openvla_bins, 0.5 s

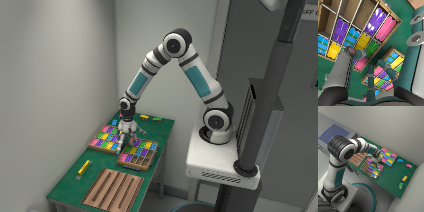R -174 198 1327, -7 87 50, -80 -34 48, 36, tips 0 -26 147, 112 -36 129, 15 21 146, -15 21 146, -111 -36 131. Base. Camera 917, 4 -86 -51

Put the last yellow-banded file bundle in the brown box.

145 91 191 129 189 167 57 128 128 128 128 128 128 128 128 128 128 128 128 128 128 128 128 128 128
